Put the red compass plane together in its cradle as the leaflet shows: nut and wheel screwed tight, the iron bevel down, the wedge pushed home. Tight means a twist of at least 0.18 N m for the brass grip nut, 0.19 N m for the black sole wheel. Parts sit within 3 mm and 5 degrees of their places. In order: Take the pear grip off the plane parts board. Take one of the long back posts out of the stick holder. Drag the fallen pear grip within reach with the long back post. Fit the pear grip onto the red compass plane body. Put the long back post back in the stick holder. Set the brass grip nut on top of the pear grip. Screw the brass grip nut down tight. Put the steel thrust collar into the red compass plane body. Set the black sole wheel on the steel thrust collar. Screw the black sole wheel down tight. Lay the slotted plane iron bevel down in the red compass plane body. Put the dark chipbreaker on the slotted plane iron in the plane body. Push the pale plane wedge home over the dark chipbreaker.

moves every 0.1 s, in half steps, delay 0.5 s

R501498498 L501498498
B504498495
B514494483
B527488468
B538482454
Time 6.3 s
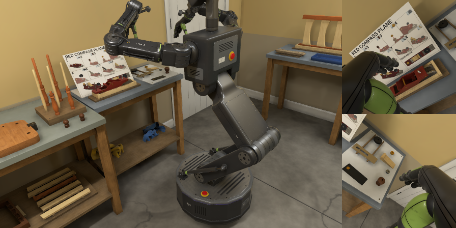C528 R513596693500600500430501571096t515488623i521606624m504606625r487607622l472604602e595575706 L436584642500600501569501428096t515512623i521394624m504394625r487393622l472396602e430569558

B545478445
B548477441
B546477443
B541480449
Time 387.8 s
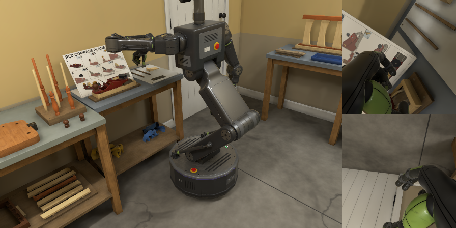C528 R577753732489496599479598501070t515505624i524589625m506590626r490540566l478539560e605659694 L440640686480596482561498421032t516485608i516421609m506456574r490460566l478461560e416582614

L524576515505500496500e512554518
L509564504e509538509
L503546502e508528506
L503530502
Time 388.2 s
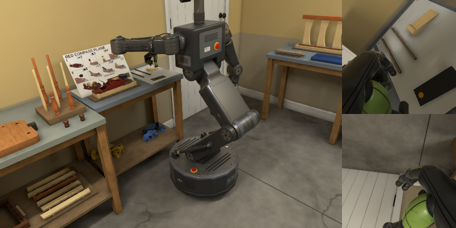C528 R577753732489496599479598501070t515505624i524589625m506590626r490540566l478539560e605659694 L461648699497600496558499419032t516486608i516421609m506456574r490460566l478461560e418589630

L502518501
L500508500
hold
hold
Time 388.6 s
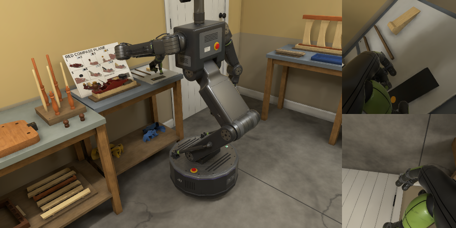C528 R577753732489496599479598501070t515505624i524589625m506590626r490540566l478539560e605659694 L467662703500600499558499419032t516486608i516421609m506456574r490460566l478461560e422600636

L498498499
hold
hold
L498498499
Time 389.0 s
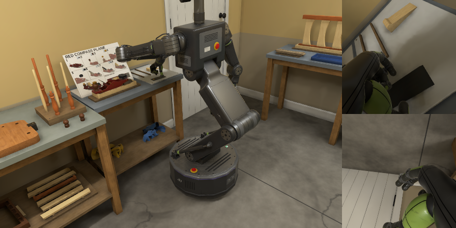C528 R577753732489496599479598501070t515505624i524589625m506590626r490540566l478539560e605659694 L467666703500600499558500419032t516486608i516421609m506456574r490460566l478461560e423603636

L497498498
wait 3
L500504500
L498508499
L498514499
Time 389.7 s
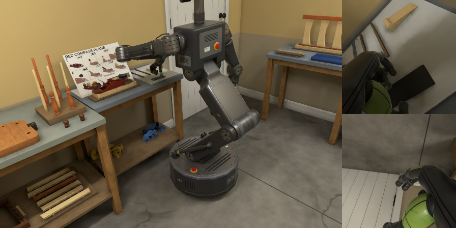C528 R577753732489496599479598501070t515505624i524589625m506590626r490540566l478539560e605659693 L467666703500600499558500419032t516486608i516421609m506456574r490460566l478461560e422603636

L497516500
L497512500503500500500
L498508499
hold
L500502500
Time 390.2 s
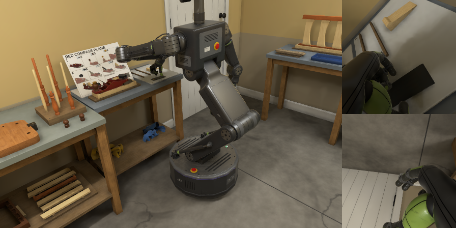C528 R577753732489496599479598501070t515505624i524589625m506590626r490540566l478539560e605659693 L467667703500600499558500419032t516486608i516421609m506456574r490460566l478461560e422604636

hold
hold
hold
hold
